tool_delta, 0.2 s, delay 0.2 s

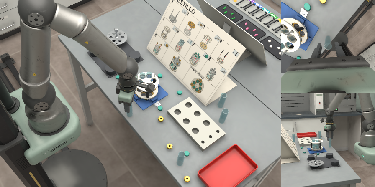R -48 1075 725, 0 100 0, -23 0 -97, 44. Base. Camera 2004, 0 81 59, 100 0 0

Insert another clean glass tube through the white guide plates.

R500500500500500500475 B500500500
